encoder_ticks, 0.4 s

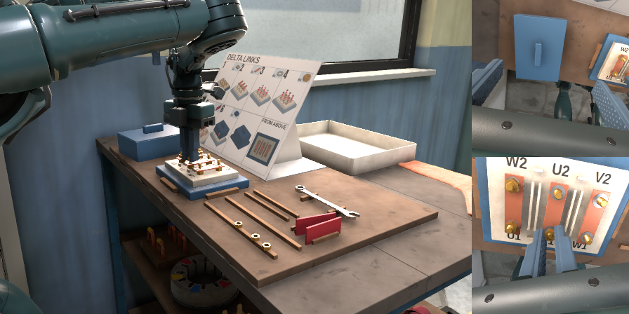R joints 100 -1 -109 78 -76 73 53, 448 72 81, 1 0 -100, 38 -92 0, 12. L joints 108 52 -89 83 -81 106 -147, 498 320 266, 0 0 -100, 0 -100 0, 110. Torso joints 387. Base. Camera 79 -711 355, 50 81 -31, 85 -53 0
3186,2032,804,2935,1185,2883,2652,12,3274,2638,1039,2997,1131,3258,376,110,387,0,0,2048

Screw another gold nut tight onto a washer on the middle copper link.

3217,2021,760,2936,1227,2844,3189,17,3273,2638,1038,2998,1131,3256,376,110,389,0,0,2048
